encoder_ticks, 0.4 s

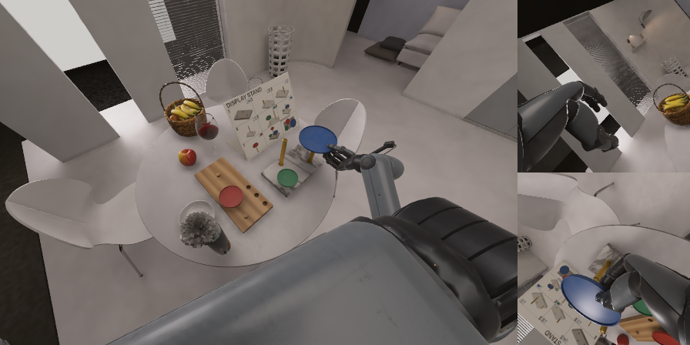R joints -27 15 31 123 56 -59 132, 433 -491 927, 97 25 0, 4 -17 -99, 0, tips 17 38 123, 24 54 124, 6 52 124, -13 49 121. L joints 19 42 17 122 46 -67 5, 614 361 1238, 61 -9 -79, -77 19 -61, 60, tips 17 -9 124, 27 -85 125, 6 -85 125, -16 -85 121. Torso joints 706. Base. Head -24 55. Camera 116 -29 1449, 52 -23 -82, -41 -91 0
1739,2213,2396,3444,2687,1373,3553,0,17,38,123,24,54,124,6,52,124,-13,49,121,2264,2531,2244,3432,2576,1283,2102,60,17,-9,124,27,-85,125,6,-85,125,-16,-85,121,706,0,0,2048,1772,2679

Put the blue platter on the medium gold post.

1759,2221,2401,3360,2728,1405,3483,0,21,66,110,23,36,116,6,44,120,-13,46,119,2264,2531,2245,3432,2577,1283,2101,60,17,-9,124,27,-85,125,6,-85,125,-17,-86,121,706,0,0,2048,1772,2678
